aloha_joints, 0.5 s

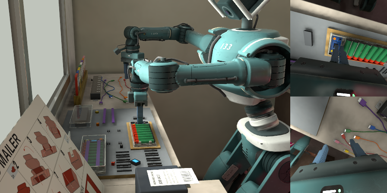R joints 117 77 -111 106 -83 94 -14, 403 -401 132, 0 0 -100, 67 -74 -1, 70. L joints 89 5 -95 90 88 -85 -94, 403 -62 39, 0 0 -100, 0 100 0, 4. Torso joints 361. Base. Camera 517 1170 485, -10 -96 -27, -99 11 0
[1.545, 0.080, -1.665, 1.577, 1.539, -1.475, -1.644, 0.04, 2.047, 1.345, -1.943, 1.857, -1.441, 1.633, -0.241, 0.63, 0.361, 0.000, 0.000, 0.000]

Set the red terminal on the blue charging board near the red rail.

[1.589, 0.079, -1.657, 1.581, 1.582, -1.487, -1.643, 0.14, 2.050, 1.345, -1.942, 1.856, -1.439, 1.637, -0.241, 0.63, 0.360, 0.000, 0.000, 0.000]
